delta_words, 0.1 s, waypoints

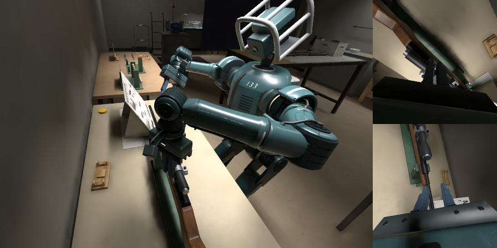R -67 332 708, -31 69 -66, -77 -59 -25, 30. L -23 395 360, -1 100 0, -77 -1 63, 8. Base. Camera 629, 4 55 83, 100 -7 0

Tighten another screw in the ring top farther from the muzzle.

R right 0 tipaway 0 L left 2 away 3 cw 28 close 8 B499499500
